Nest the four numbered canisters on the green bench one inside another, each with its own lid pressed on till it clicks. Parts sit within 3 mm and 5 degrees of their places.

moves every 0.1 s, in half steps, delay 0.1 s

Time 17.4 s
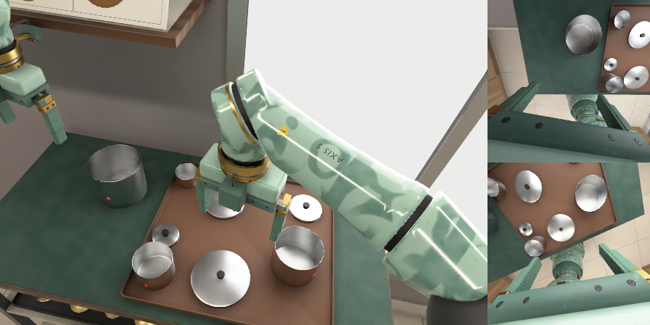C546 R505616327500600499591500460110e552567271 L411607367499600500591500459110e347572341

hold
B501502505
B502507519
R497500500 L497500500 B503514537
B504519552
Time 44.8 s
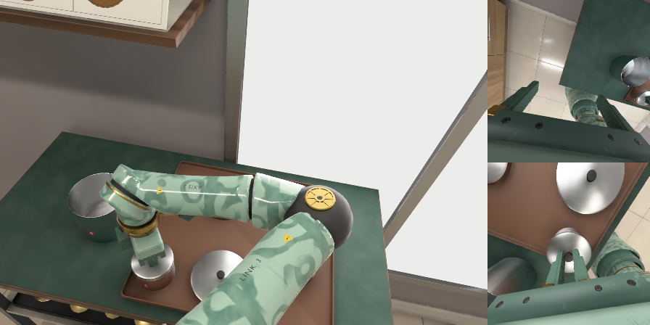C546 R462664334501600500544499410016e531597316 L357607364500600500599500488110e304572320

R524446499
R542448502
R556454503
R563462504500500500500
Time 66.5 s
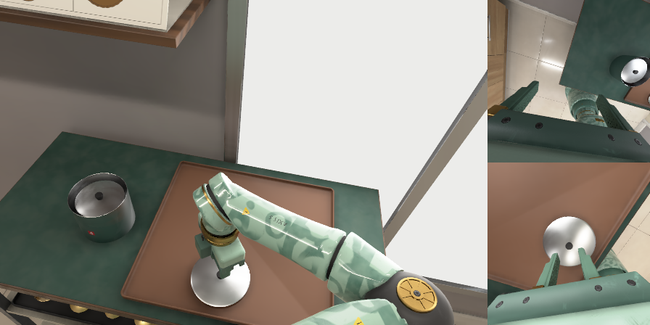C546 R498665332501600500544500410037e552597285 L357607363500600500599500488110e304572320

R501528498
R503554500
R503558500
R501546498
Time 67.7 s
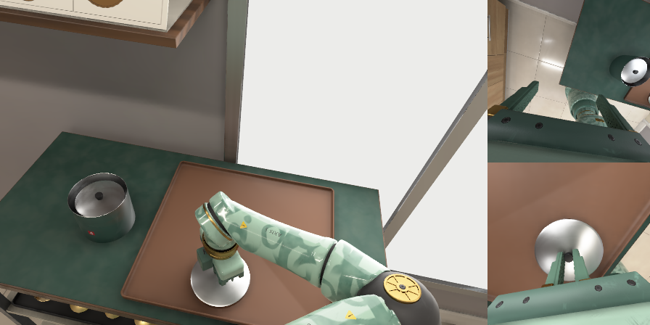C546 R498678332501600500545500410017e551602287 L357607363500600500599500488110e304572320

R498474499
R494448501
R482424506
R466410511
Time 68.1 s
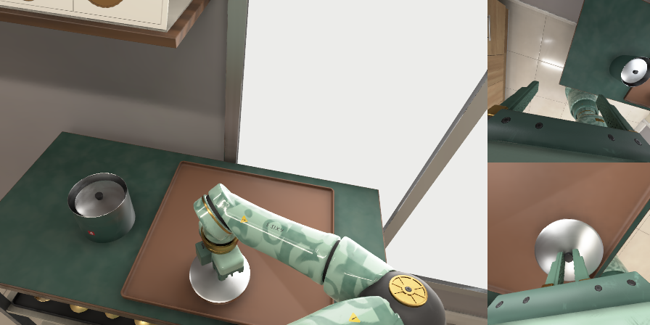C546 R497672332501600500544500410017e551600286 L357607363499600500599500488110e304572320

R443416521
R424430529
R410450536
R403466538
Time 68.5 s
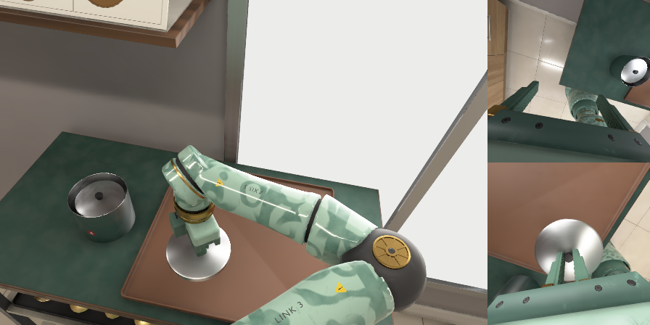C546 R484654337501600500544499410017e546592296 L357607363499600500599501488110e304572320

R399478540
R399484540e422480579
R399486540
R399486540
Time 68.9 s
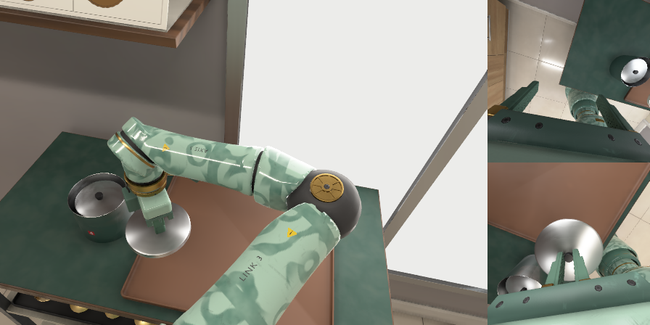C546 R463650346501600499544499410017e531587315 L357607363499600500599501488110e304572320

R398488542
R398490542
R402492540
R412496535
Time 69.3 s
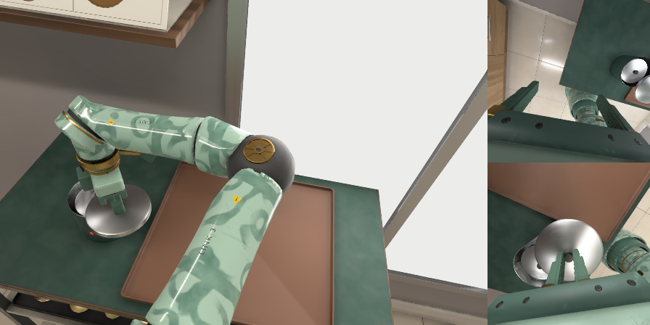C546 R441647354501600499544499410017e511585328 L357607363499600500599501488110e304572320

R433502526
R458506518
R481506511
R495502503
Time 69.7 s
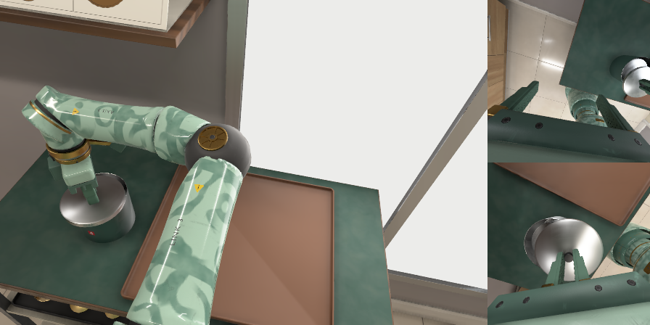C546 R428648359501600500544499410017e496586333 L357607363499600500599500488110e304572320

hold
hold
hold
R498500522
R496504540
